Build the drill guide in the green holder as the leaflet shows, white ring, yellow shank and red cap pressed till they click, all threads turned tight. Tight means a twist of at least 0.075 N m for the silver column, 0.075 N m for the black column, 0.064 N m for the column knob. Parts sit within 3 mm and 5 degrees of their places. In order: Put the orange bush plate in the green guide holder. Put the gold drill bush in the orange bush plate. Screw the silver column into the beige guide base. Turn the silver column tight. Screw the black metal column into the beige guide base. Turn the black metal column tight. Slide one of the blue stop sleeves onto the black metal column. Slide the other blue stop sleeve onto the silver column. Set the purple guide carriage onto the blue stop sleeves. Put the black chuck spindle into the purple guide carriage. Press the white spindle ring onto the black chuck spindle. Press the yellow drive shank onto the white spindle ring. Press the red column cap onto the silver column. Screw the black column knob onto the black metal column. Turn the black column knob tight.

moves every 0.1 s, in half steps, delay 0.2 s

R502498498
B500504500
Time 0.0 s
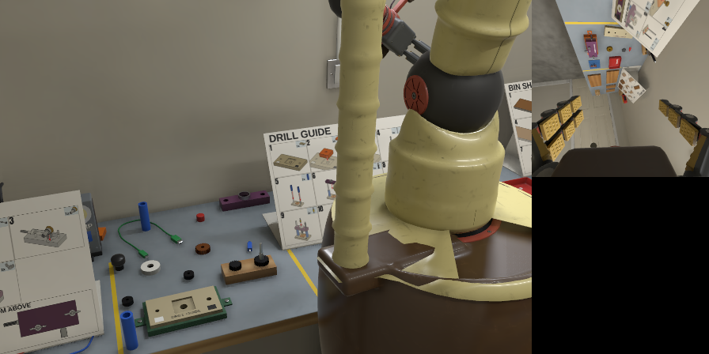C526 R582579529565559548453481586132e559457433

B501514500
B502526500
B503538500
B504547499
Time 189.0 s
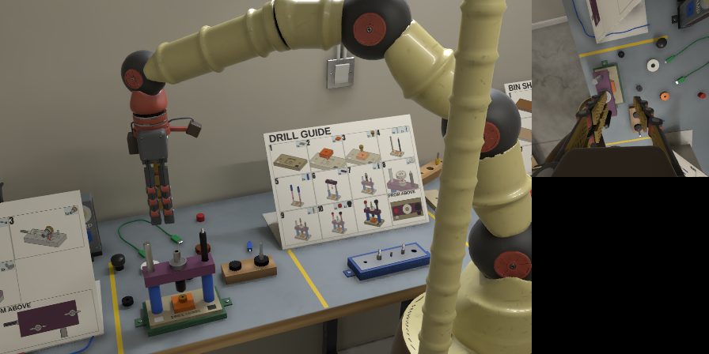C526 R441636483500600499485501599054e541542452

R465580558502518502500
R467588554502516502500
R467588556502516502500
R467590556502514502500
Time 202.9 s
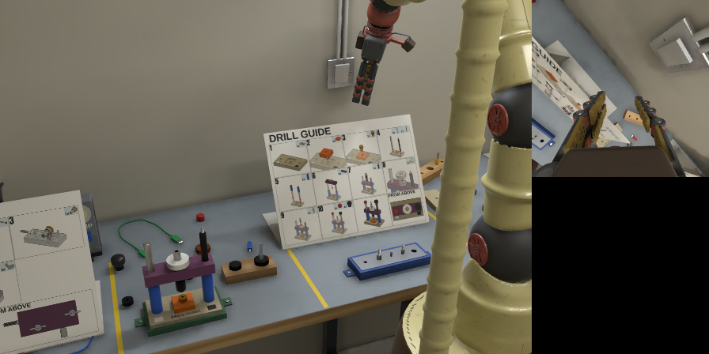C526 R565612596492594534535470589056e592530471

R591568569502512496500
R589576562502512498500
R589578558502512498500
R589580556498512498500
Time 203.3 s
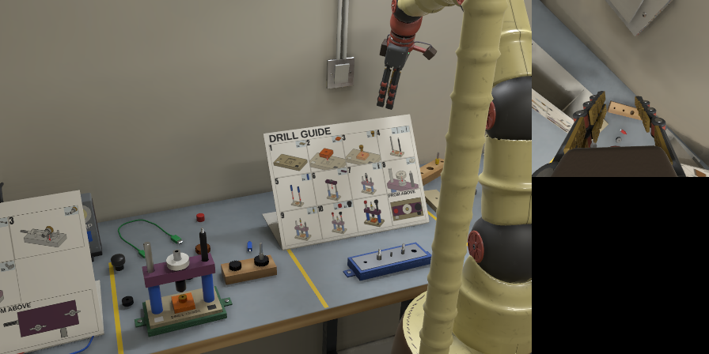C526 R586623613497593536543469585056e596536485

R589578554490512500500
R592580551482512501500
R594578547476512501500
R586572538472510501500
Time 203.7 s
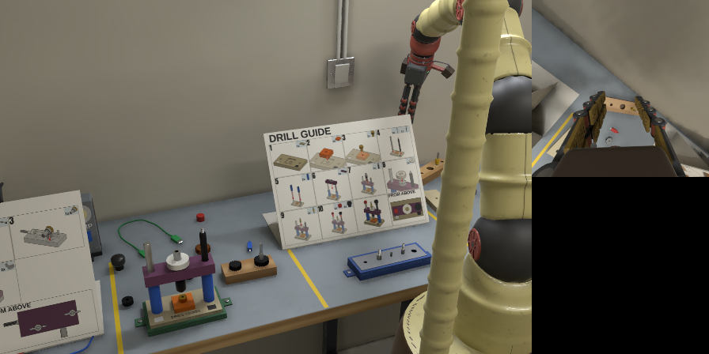C526 R605640625500595532550472582056e602546501

R579564532472508501500
R569560523474508501500
R559558517476508499500e534640584
R540550508484506499500e523618561
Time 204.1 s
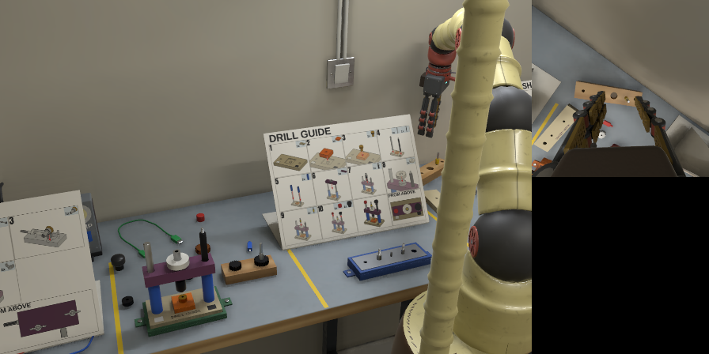C526 R624656635500599512556490582056e612567523

R516540499
R500518496
R494502494
hold
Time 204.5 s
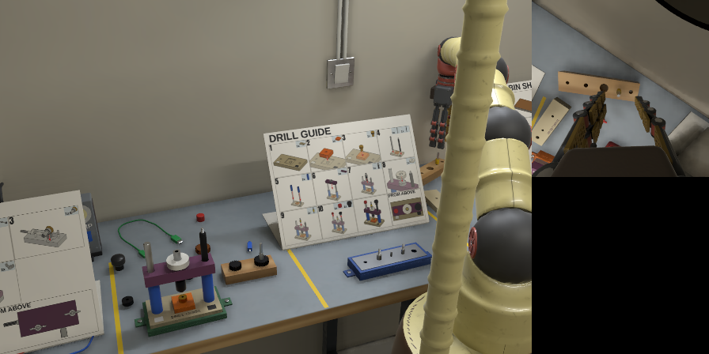C526 R634667638499600499559501580056e617587533

hold
hold
hold
hold
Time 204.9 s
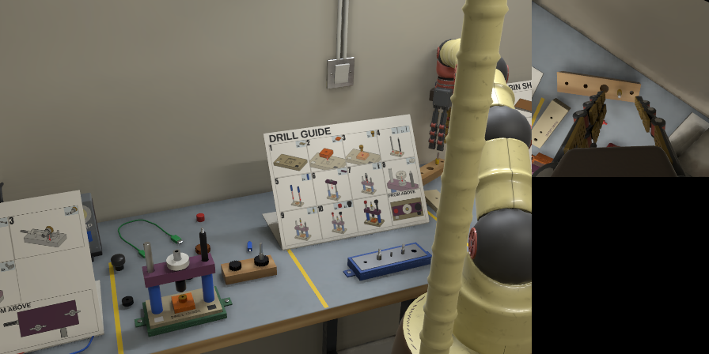C526 R633668637500600500559500580056e617586533

R494494494
R494496494
hold
hold
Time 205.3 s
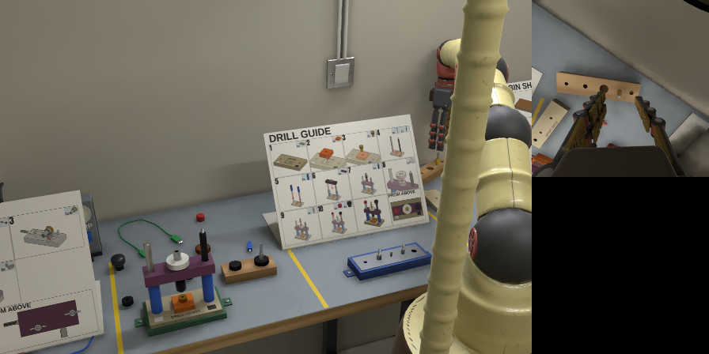C526 R633668637500600500559500580056e617586533

hold
R498496496500500500474e499512512
R498502496
R498512496
